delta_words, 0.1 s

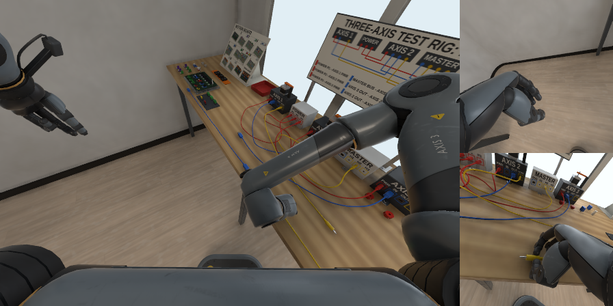R 161 550 200, -9 97 24, 99 5 16, 0, tips 17 31 107, 24 52 108, 6 44 67, -13 40 59. L -398 273 299, 25 97 -2, 88 -23 -42, 20, tips 16 -28 124, 25 -65 124, 6 -65 124, -13 -41 66. Base. Camera 557, 0 78 62, 100 0 0

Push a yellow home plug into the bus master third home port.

R left 5 up 19 away 12t501505499i500495498m500500497r500501498 L right 0t500500500i500499500m500499500r500500500 B500500500
